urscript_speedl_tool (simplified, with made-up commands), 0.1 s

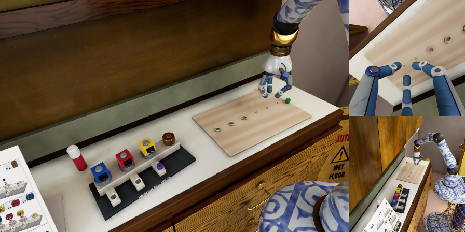R 312 447 663, 0 100 -1, -79 0 61, 28, tips 0 -23 147, 19 11 147, -19 11 147. Base. Camera 562, -6 62 78, 100 9 0

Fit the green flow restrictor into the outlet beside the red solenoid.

speedl(in_tool([-0.223, -0.088, 0.021, -0.01, -0.04, -0.10]), a=5)
rq_move(204)
set_thumb([0.000, 0.000, 0.000])
set_index([0.000, 0.000, 0.000])
set_middle([0.000, 0.000, 0.000])
set_base([0.000, 0.000, 0.00])
